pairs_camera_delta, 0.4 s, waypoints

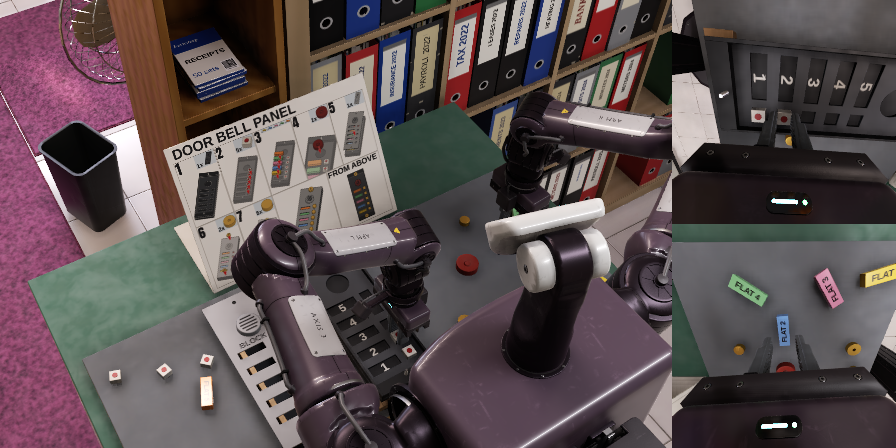R 343 -1 1772, 0 64 77, 58 63 -52, 33. L 113 196 1648, 0 64 77, -50 -67 55, 19. Base. Camera 1441, 0 -64 -77

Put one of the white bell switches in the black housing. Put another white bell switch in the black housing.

R: position x=+0 y=+0 z=+0 | L: position x=+2 y=+0 z=+2 rotation rx=-0.2 ry=+0.0 rz=+0.0 grip=-19 | base forward=+0 left=+0 turn_left=+0.0
